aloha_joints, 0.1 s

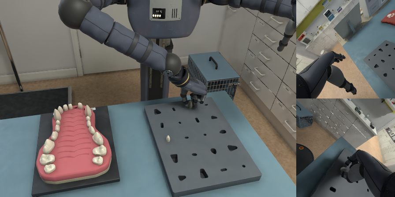R joints 99 14 -122 105 116 -25 -36, 382 74 43, 0 0 -100, -25 97 0, 3, tips 15 33 124, 16 58 126, 6 43 71, -9 40 63, -21 39 57. L joints 83 55 -50 108 68 -98 43, 546 274 324, 0 0 -100, -100 0 0, 96, tips 15 12 123, 21 -106 124, 4 -106 125, -13 -107 122, -28 -104 102. Torso joints 738. Base. Camera 1133 -159 682, -77 8 -63, 8 100 2
[1.450, 0.953, -0.879, 1.882, 1.182, -1.717, 0.751, 1.00, 0.015, 0.012, 0.123, 0.021, -0.106, 0.124, 0.004, -0.106, 0.125, -0.013, -0.107, 0.122, -0.028, -0.104, 0.102, 1.726, 0.244, -2.133, 1.825, 2.017, -0.436, -0.624, 0.03, 0.015, 0.033, 0.124, 0.016, 0.058, 0.126, 0.006, 0.043, 0.071, -0.009, 0.040, 0.063, -0.021, 0.039, 0.057, 0.738, 0.000, 0.000, 0.000]

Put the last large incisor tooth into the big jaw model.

[1.450, 0.953, -0.879, 1.883, 1.182, -1.717, 0.751, 1.00, 0.015, 0.012, 0.123, 0.021, -0.106, 0.124, 0.004, -0.106, 0.125, -0.013, -0.107, 0.122, -0.028, -0.104, 0.102, 1.745, 0.254, -2.116, 1.838, 2.025, -0.455, -0.615, 0.00, 0.015, 0.037, 0.123, 0.016, 0.054, 0.125, 0.006, 0.043, 0.069, -0.010, 0.040, 0.061, -0.020, 0.039, 0.055, 0.738, 0.000, 0.000, 0.000]
